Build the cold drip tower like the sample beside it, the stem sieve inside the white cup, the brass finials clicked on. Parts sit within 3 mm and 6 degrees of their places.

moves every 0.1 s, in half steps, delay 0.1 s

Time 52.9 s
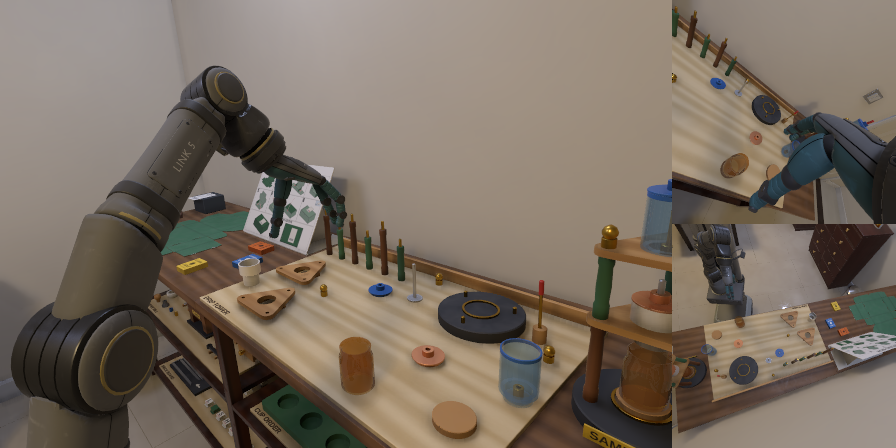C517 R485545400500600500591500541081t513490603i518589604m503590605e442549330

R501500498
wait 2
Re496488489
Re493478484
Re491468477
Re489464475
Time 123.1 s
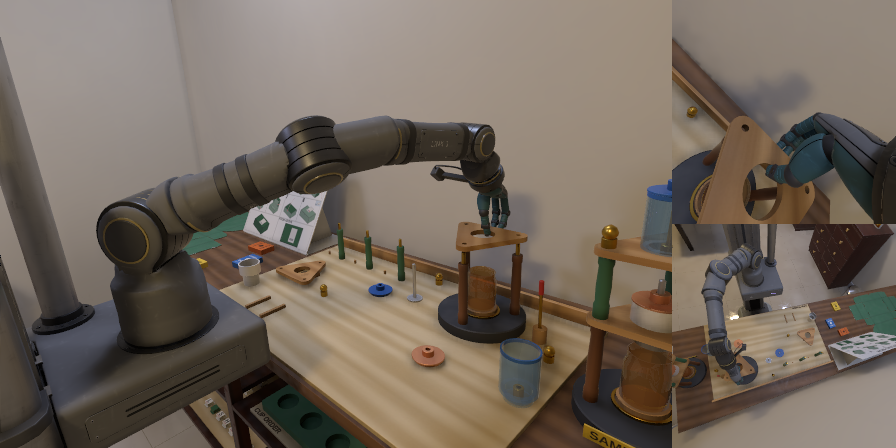C517 R574572454499600499575501567021t512522604i517555605m504555605e491519394

R500514500
R500514500
R500514500
R500514500
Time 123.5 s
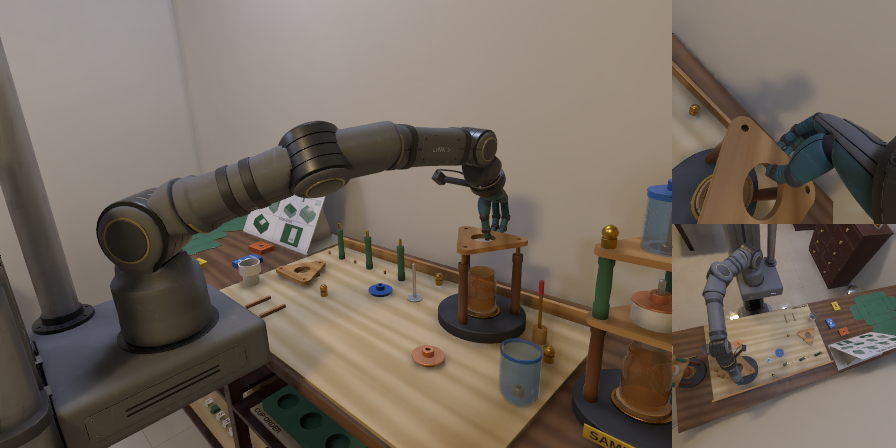C517 R575574455498600499574502567021t512522604i517555605m504555605e491521395

R500516500
R500516500
R500516500
R500516500t502512497m500494498
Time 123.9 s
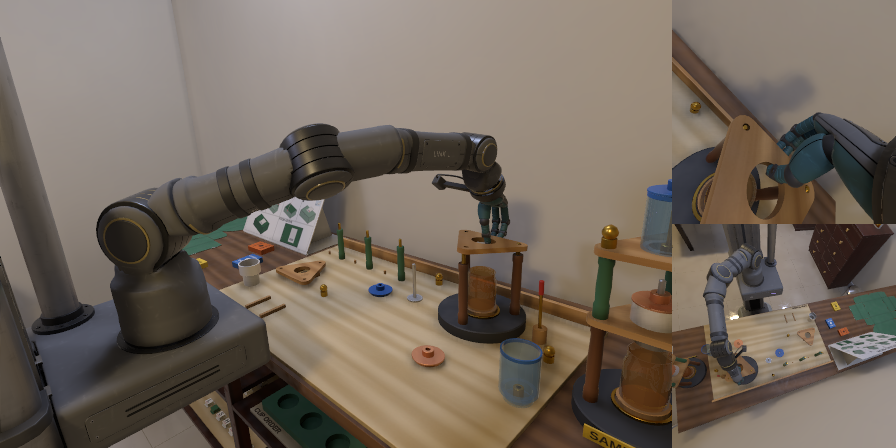C517 R575576454498600499574502567020t512522604i517555605m504556605e491522395

R500516500
R500516500
R500500500
hold
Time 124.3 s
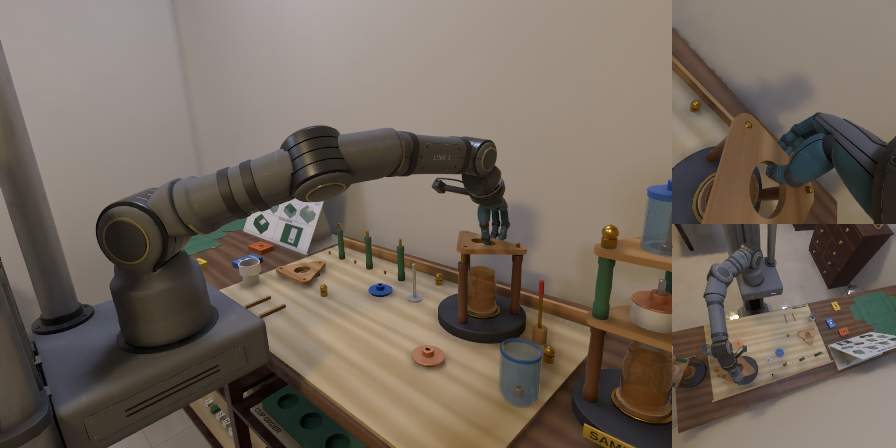C517 R575578455498600499574502567020t512522604i517555605m504555605e492523395

hold
hold
hold
hold
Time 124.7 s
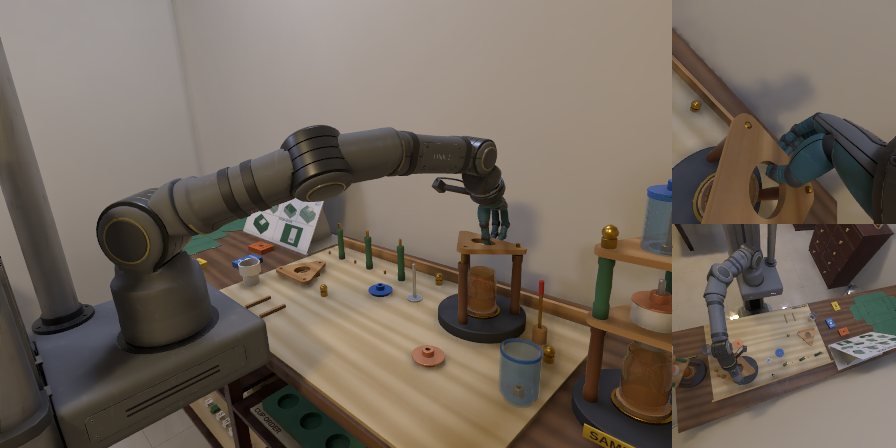C517 R575578455498600499574502567020t512522604i517555605m504555605e492522395

R500498500
R500490500
R500478500
R500468500
R500464500
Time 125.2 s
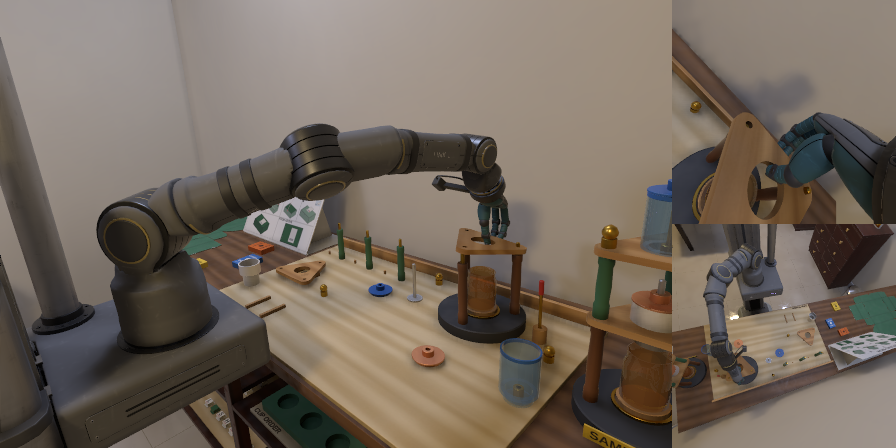C517 R575576455498600499574502567020t512522604i517555605m504555605e491522395

R500466500
R498470499
hold
hold
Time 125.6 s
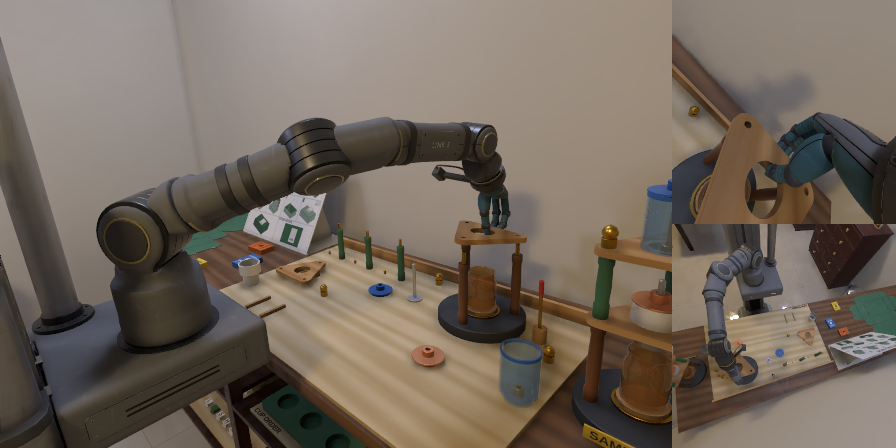C517 R574571455498600499574502567020t513521604i517555605m504555605e491520395

R500496500
hold
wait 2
R498500499499500497500
R498504499501498494500
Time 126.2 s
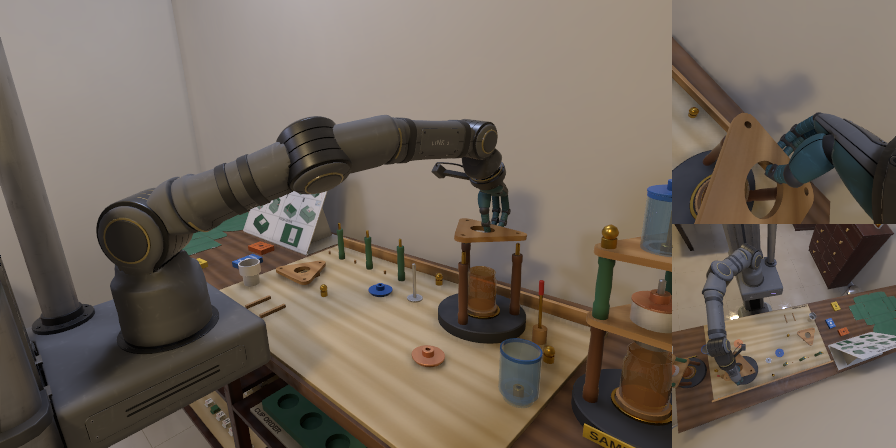C517 R574571455498600499574502567020t513521604i517555605m504555605e491520395

R498506499501498492500
R499506497502498490500
R499506497502498490500
R498506499502498490500
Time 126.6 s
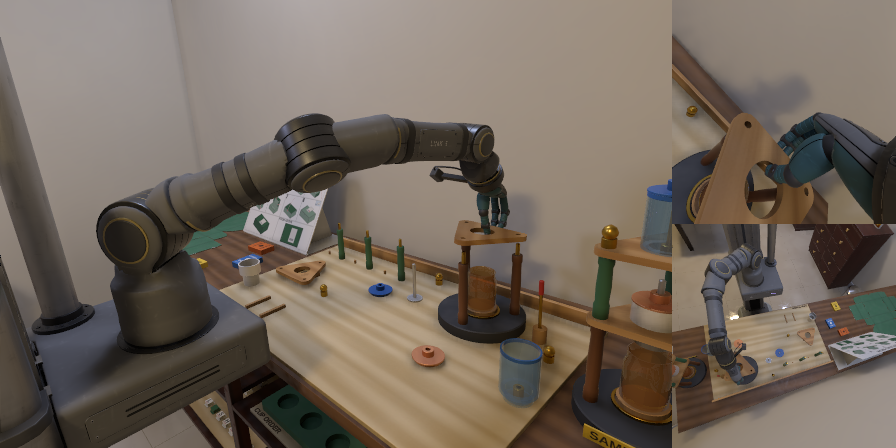C517 R574571454502600500573499568020t513521604i517555605m504555605e490518393

R498506499502498490500
R498506499501498492500
hold
hold
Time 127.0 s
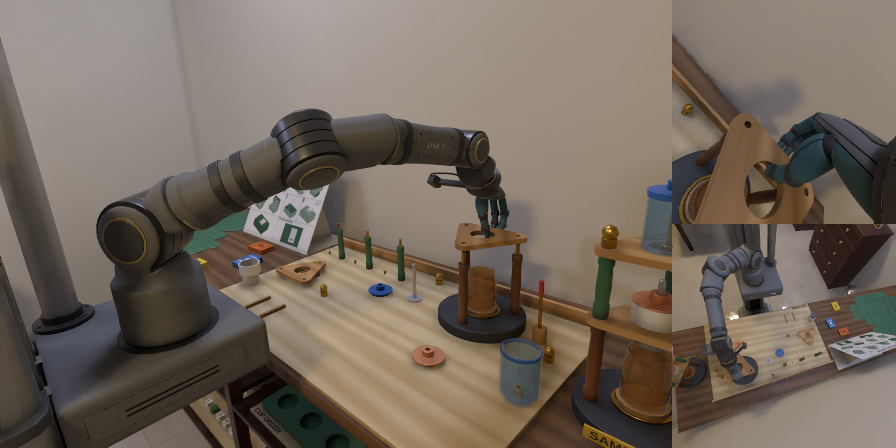C517 R574573454507600501572494569020t513521604i517555605m504554605e489517391

R500500500
hold
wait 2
R499500502501500498500
R502502501
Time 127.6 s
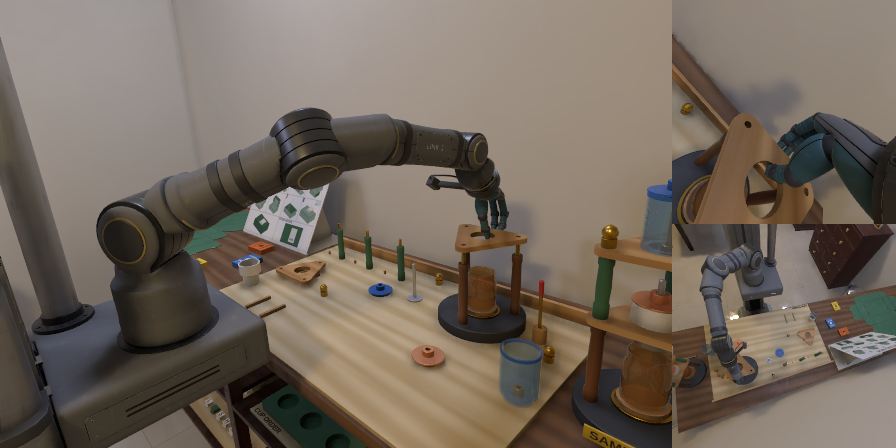C517 R574573454508600501572493569020t513521604i517555605m504554605e489517390

R502504501
R500506500
R500506500
R500506500
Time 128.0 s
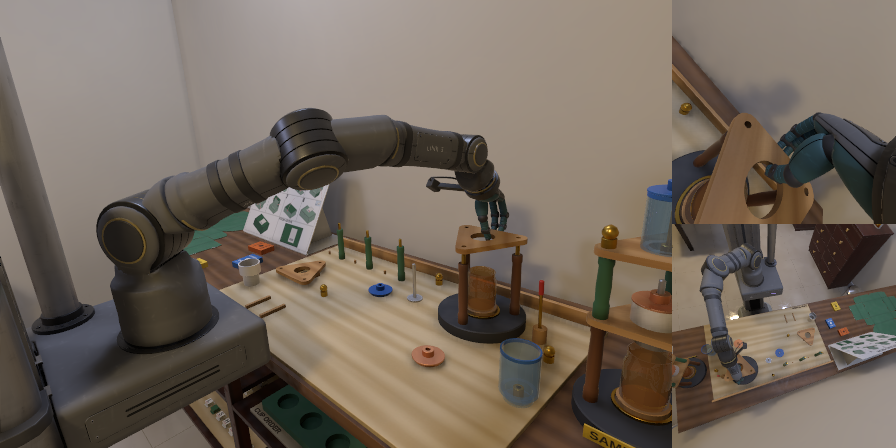C517 R575574455509600501572492569020t513521604i517555605m504554605e489517390

R500508500
R500508500
R500510500
R500508500
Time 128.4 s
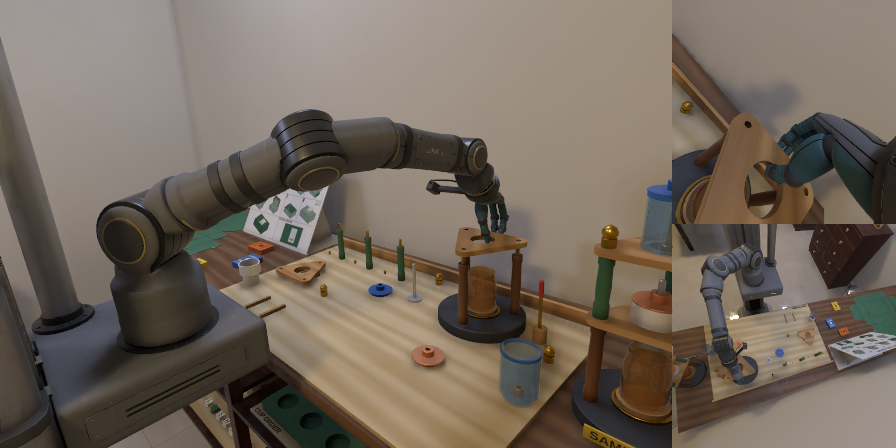C517 R575575455509600501572492569020t513521604i517555605m504554605e490517390

hold
hold
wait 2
R500502500
R500506500
